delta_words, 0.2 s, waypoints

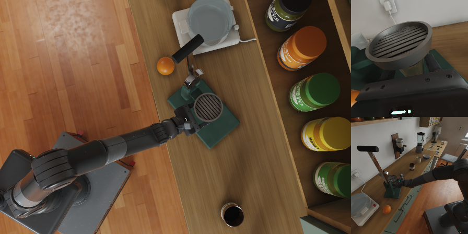R 135 1280 151, 86 26 44, 46 -1 -89, 69. Camera 1383, 1 100 10, 100 -1 0

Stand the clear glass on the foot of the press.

R down 3 away 1 tipaway 0 close 10
